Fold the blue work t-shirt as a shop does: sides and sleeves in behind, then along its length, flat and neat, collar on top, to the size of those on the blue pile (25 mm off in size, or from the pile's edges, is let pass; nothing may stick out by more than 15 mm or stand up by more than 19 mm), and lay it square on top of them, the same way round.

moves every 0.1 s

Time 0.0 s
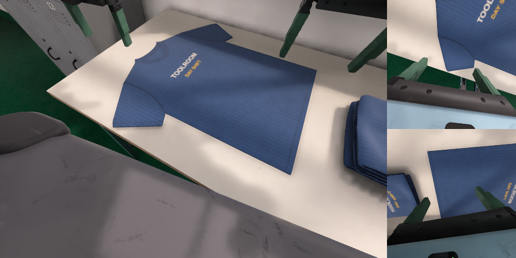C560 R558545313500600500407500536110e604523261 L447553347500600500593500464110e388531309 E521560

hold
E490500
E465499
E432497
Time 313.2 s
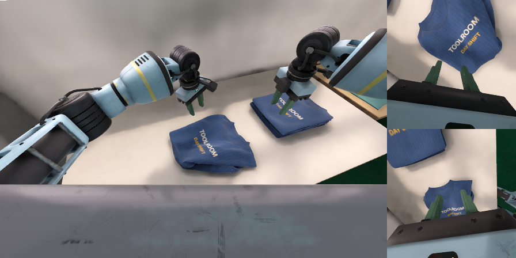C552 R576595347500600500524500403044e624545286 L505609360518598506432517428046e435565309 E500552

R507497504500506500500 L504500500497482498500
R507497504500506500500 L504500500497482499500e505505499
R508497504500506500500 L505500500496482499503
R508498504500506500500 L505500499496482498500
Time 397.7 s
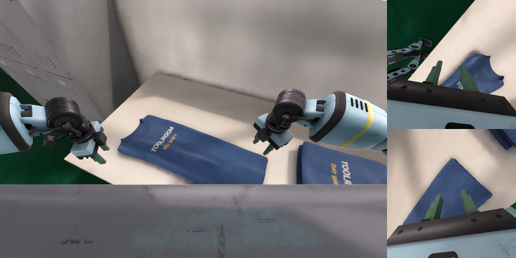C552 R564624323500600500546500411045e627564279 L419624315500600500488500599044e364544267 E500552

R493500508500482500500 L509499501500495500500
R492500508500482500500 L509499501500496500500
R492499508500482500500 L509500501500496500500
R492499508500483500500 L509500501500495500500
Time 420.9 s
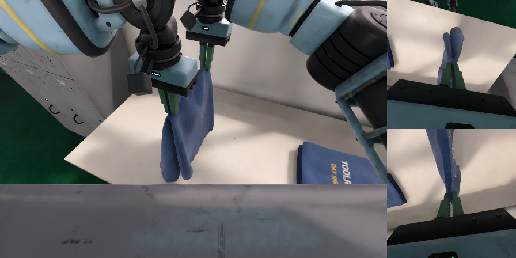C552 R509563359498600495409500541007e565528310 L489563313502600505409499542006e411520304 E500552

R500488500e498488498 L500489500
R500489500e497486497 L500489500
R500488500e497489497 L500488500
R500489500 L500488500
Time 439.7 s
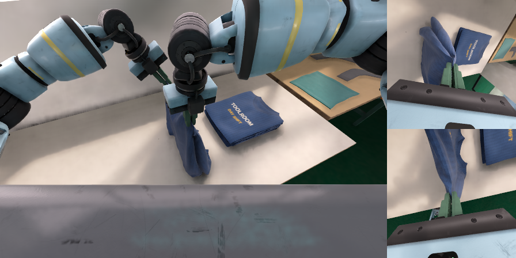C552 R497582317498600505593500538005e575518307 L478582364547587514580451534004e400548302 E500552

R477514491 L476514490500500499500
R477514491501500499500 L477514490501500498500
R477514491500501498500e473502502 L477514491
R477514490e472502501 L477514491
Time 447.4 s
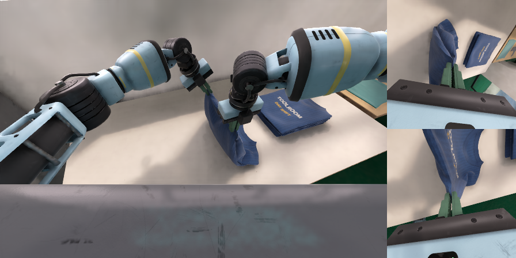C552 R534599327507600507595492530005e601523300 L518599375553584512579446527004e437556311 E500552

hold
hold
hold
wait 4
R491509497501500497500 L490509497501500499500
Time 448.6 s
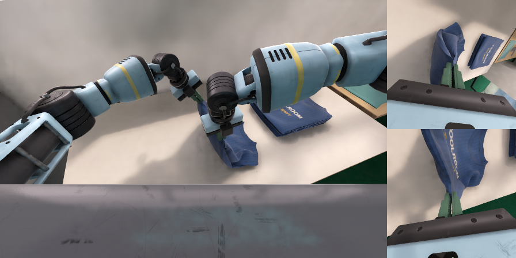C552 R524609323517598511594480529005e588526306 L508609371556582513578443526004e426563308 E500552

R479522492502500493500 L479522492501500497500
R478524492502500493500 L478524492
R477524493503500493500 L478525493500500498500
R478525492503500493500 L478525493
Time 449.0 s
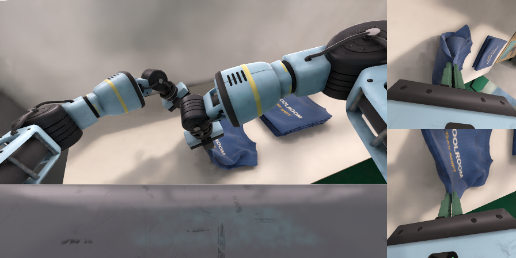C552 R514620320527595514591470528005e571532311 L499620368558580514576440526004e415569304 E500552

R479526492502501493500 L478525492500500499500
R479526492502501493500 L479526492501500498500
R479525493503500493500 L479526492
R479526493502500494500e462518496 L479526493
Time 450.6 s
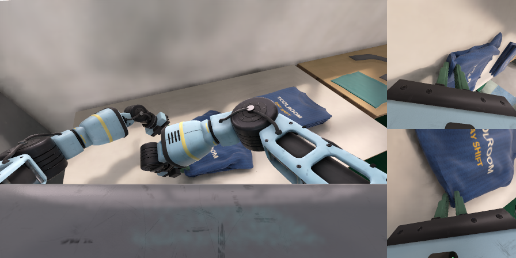C552 R492651313543588519584453526016e536565304 L477651361560579514574438526016e402585291 E500552

R500499501500500500508 L501499500500500500508
hold
R499499500500500501503 L499499500500500501503
R495493498499500504500 L495493498499500505500
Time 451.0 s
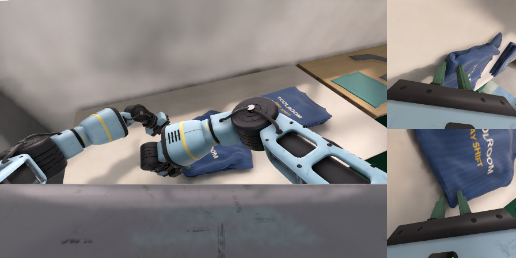C552 R492650313542589519585454526027e537565304 L476650361559579514575440526027e402585291 E500552

R490485497498500507503 L490485497497500509503
R488482496497500508500 L488481497496501511500
R489482496497499509505 L489482496496501511505
R492480497497499510500 L492480497496500511500
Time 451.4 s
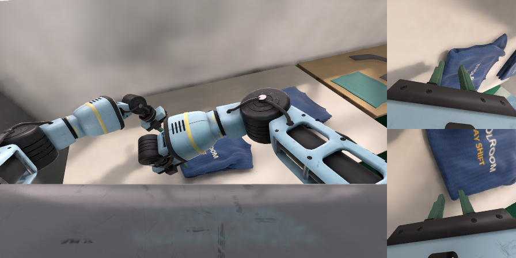C552 R487642311530594515590466528035e541561307 L472643359546588510584453528035e400577294 E500552

R496476499496500511505 L496476498496500511505
R498474500496500511500 L499474499496501511500
R499476500497500510500 L499477499497501511500
R499486500498500506500 L499486500498500507500
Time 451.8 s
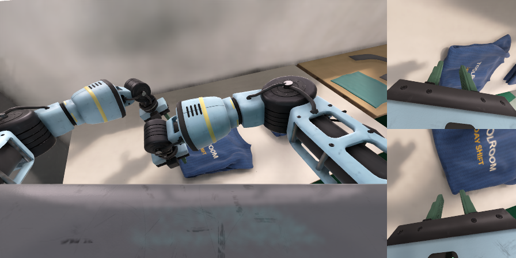C552 R486633311517598511594481529040e550555310 L471633359533594506590467530040e401569299 E500552

L499495499
R499500499
hold
R502499501 L501499501
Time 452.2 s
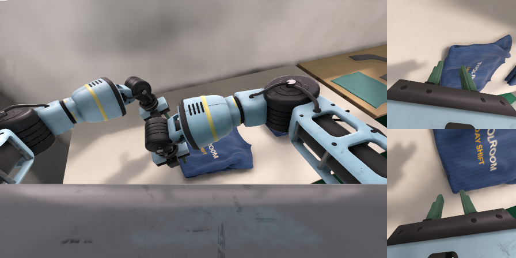C552 R486632311515598510594482529040e552555310 L471632359531595505590469530040e402568299 E500552

R509497503500503501500 L504497501498496500500
R516493506500506502500 L506495501496491500500
R519492508500508502500 L506493501496488501500
R520492508500508502500 L506493502497488501500
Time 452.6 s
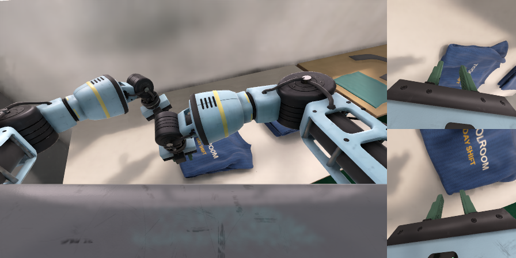C552 R493629313513599509597485521040e558553311 L473629359529595504586472543040e403567301 E500552

R520492507500508502500 L507493501497488501500
R520491507500508502500 L506493501496488501500
R520491507500508502500 L506493501496488501500
R520492508500508502500 L506493502496488501500
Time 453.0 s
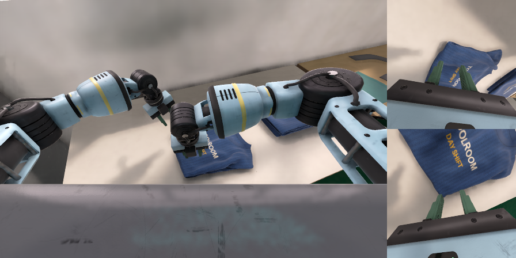C552 R501625317511599508599488509040e569551311 L475627360527596504577476560040e406565302 E500552

R520492508500509502500 L506493501497488501500
R520492507500508502500 L506493501497488501500
R520492507500508501500 L506494501497488501500
R520491508500508501503 L506494502497487501503
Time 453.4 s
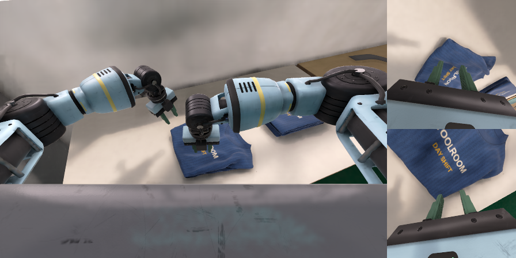C552 R510622320509599507600491497040e579549310 L478624360525597505564480574040e408564304 E500552

R520491508500508502500 L506493501497488501500
R519492507499508502500 L507493501497488501500
R519492507499508502500 L507493501497488501500
R520491508500508501500 L506493501497488501500
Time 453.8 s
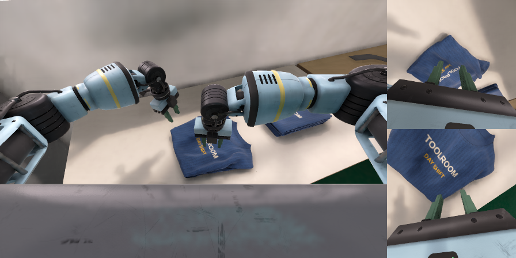C552 R518618323507600505599494485043e588548308 L481621361523597505550484585042e411562305 E500552

R520492508500508501500e519492494 L506493501497488501500
R520492507499508502500 L506493502497487501500
R520492507499508502500 L506493502497487501500
R520491507500508501500 L506493501497488501500
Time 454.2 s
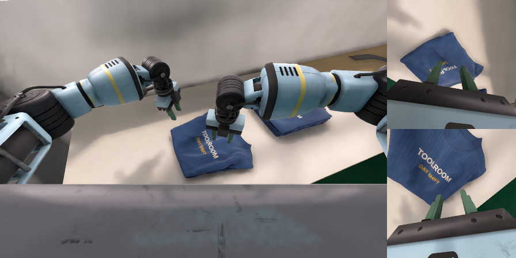C552 R527614326505600504596496473043e597545305 L483618362521598504533489594043e414561306 E500552

R520492507500508501500 L506493501497488502500
R519491508499508502500 L506493501498488502500
R519491508499508502500 L507493501498488501500
R520492508499508501500 L506493501498488501500
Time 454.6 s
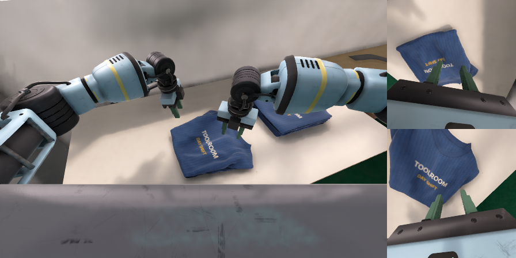C552 R536611330503600502592498461043e604543301 L486614362518598504515493599043e418559308 E500552

R520492507500508501500 L506493502498488501500
R520491507500508501500 L506493501498488501500
R520491507499508502500 L506493501498487501500
R520492508499508502500 L506493502498487501500
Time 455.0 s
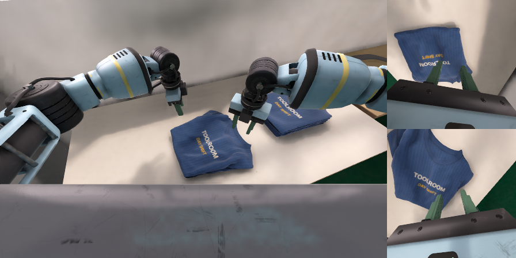C552 R544607333501600501587500450043e611542297 L489611363515599505496496600043e421557309 E500552

R519492508499508501500 L507494502498488501500
R518492507499508501500 L506494501498487501500
R515494506499508501500 L505496500498485500500
R511496504500507500500 L505498500498483499503
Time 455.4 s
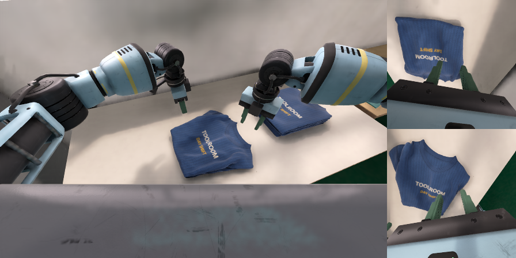C552 R551604335499600500581500441043e616541293 L491609363514599505478498598043e424556310 E500552

R508497504500506499500 L504500500497482499500
R507497504500506500500 L504500500497482499500
R507497504500506500500 L504500499498482499500
R508498504500506500500 L504500499498481499500
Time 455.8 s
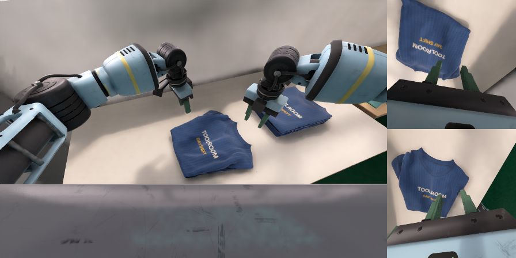C552 R555603337500600500575500433043e617541292 L493609363514599505450503586046e425556310 E500552

R507498504500506500500 L504500499497481499500
R507497504500506500500e503495498 L505501499497482499500
R508497504500506500500 L505501500498482499500
R508497504500506500500 L505500500498482499500
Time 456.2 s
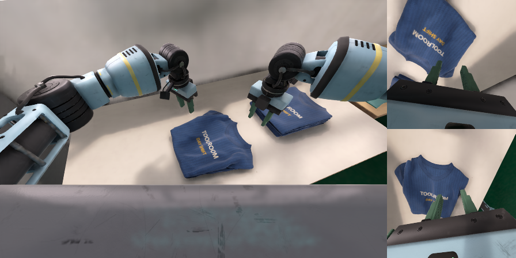C552 R558601339500600500568500427043e618539291 L495609362515599505428507569046e427557310 E500552

R508497503500506500500 L505499499497482499500
R508497503500506500500 L504500499497482499500
R507498504500506500500 L504500500497482499500
R507498504500506500500 L504500500498481498500
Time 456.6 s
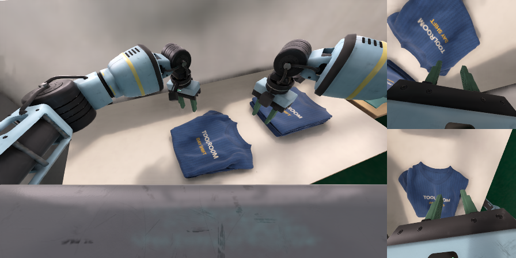C552 R561600340500600500561500421043e619539290 L497609362515599505412511546046e428557310 E500552

R508498504500506500500 L504500500498481498500
R508497504500506500500 L504500499497482499500
R508497504500506500500 L505500499497482499500
R508497504500506500500 L505500499497482499500
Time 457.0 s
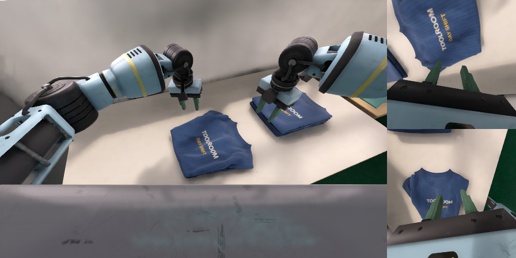C552 R565599342500600500554500416043e621539289 L499609362516599506403514519046e429557310 E500552

R507497504500506500500 L504500499497482499500
R507497504500506500500 L504500500497482499500
R508497503500506500500 L504501500497482499500
R508497504500506500500 L504500499497482498500
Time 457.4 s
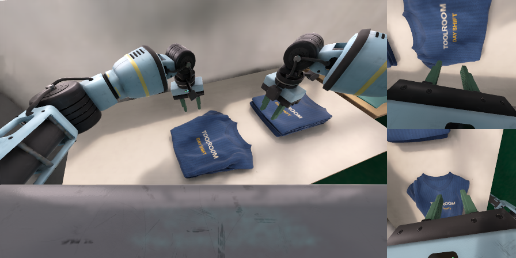C552 R568598344500600500546500411043e622538288 L501609361516599506402517491046e431558310 E500552

R508497504500506500500 L504500499497482498500
R507497504500506499500 L504500500497482499500
R507497504500506500500 L505500500497482499500
R508498504500506500500 L505500499497481499500
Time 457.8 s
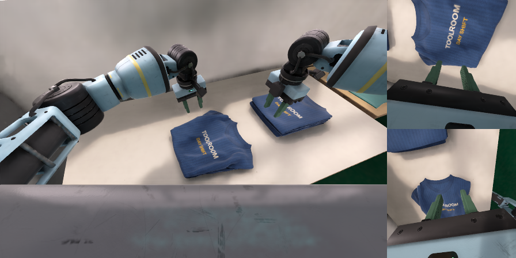C552 R571597345500600500537500407043e622538287 L503609361517598506408518464046e432559310 E500552

R509498504500506500500 L504500499497481499500
R508497504500506500500 L504500499497482499500
R507497503500506500500 L504500500497482498500
R507497503500506500500 L504500500497482498503
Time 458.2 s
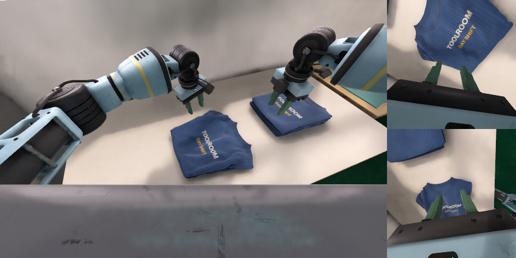C552 R575595347500600500529500404043e623538287 L504609361518598506423518439046e433559310 E500552

R508497504500506500500 L504500500496482499500
R508497504500506500500 L505500499496482499500
R508498504500506500500 L505500499497482498500
R507498504500506500500 L504500499497482498500
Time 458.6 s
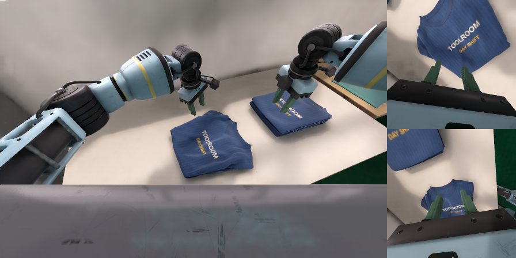C552 R578594349500600500520500402043e623538286 L506609361518598506442516420049e435560310 E500552

R507497504500506500500 L504500500497482499500
R508497504500506500500 L505500500496482499500
R508498504500506500500 L505500499496482499500
R508498503500506500500 L504501499497482498500
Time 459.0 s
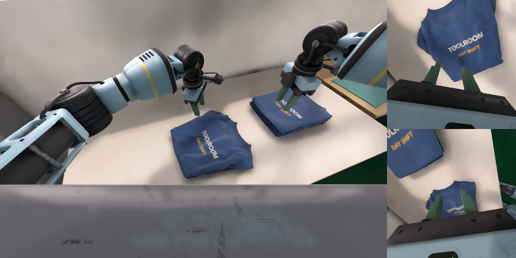C552 R581593350499600500511500401043e624537286 L508609360518598506467512406049e437560310 E500552

R508497503500506499500 L504500499497482498500
R508497504500506499500 L504500500496482499500
R507497504500506500500 L505500500496482499500
R507498503500505500500 L504500500497483499500
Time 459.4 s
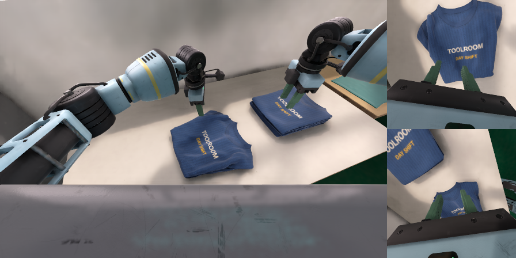C552 R584592352500600500503500400043e624537286 L510609360519598506490507401049e438561310 E500552

R505499502500503500500 L502500500498489499500
hold
hold
hold
hold
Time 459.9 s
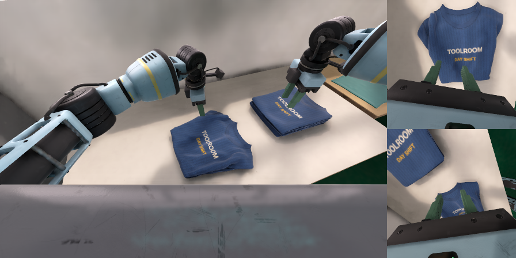C552 R586592352500600500500500400043e624537285 L511609360519598506500506400049e439562309 E500552

B500498501
B501494503
L501500500 B502490506
L502500500 B503486508
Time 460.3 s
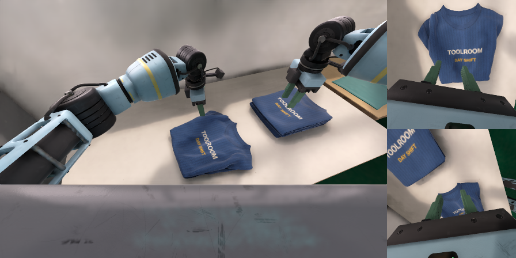C552 R586592352500600500500500400043e624537285 L511609360520598506500506400049e438562310 E500552

B503483509
B504479511
B504476514
B505473516
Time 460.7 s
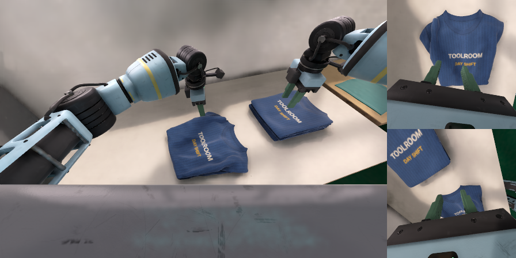C552 R586592352500600500500500400043e623537284 L511609360520598506500506400049e438561310 E500552

B506470517
B507467518
B507466519
B507464520
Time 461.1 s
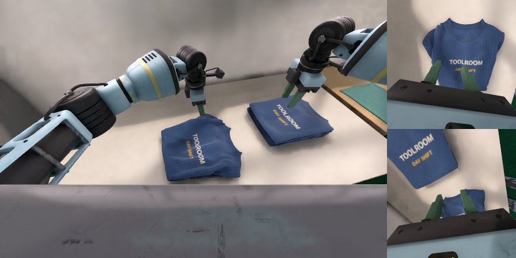C552 R585592352500600500500500400043e622537284 L511609360520598506500506400049e437561310 E500552

B507463521
B507462521
B507462521
B507462521
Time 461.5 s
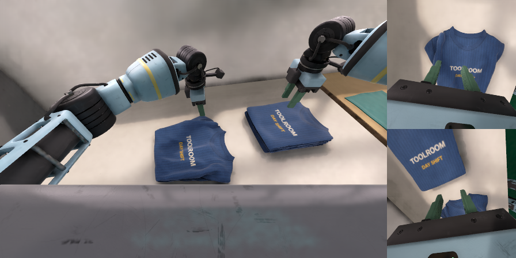C552 R585592352500600500500500400043e624537285 L511609360520598506500506400049e439562309 E500552

B508462522
B508463521
B507464520
B506466519
